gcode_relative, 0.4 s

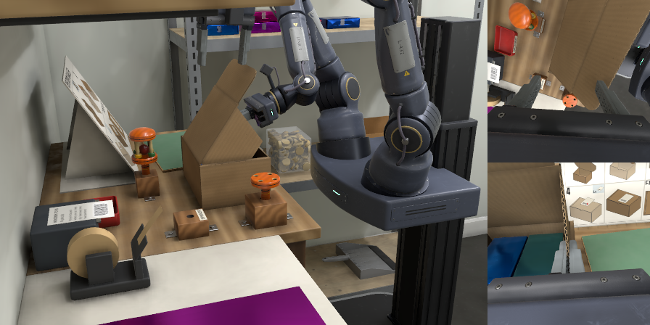R 452 -16 125, 95 2 -31, 2 -100 1, 2. L 493 143 310, 10 -8 -99, -97 -25 -8, 85. Base. Camera 747 1219 479, -25 -91 -34, -96 27 -3

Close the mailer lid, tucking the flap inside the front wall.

T1 G91 G1 X0.0 Y-0.3 Z0.0 A0.0 B0.0 C0.0 S0.0
T2 G91 G1 X9.8 Y-27.9 Z-14.8 A4.1 B5.2 C-11.5 S85.1
